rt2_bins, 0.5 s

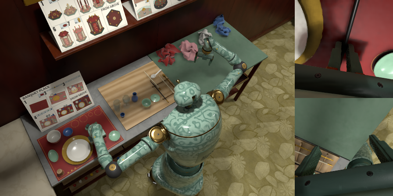R 413 -416 233, 1 0 -100, -76 -66 -1, 99. L 393 517 18, 7 0 -100, -2 -100 0, 12. Base. Camera -305 665 1627, 42 -33 -84, -58 -81 3

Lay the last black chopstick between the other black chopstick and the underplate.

0 128 128 128 128 128 128 27 128 125 148 128 128 128 232 128 128 128
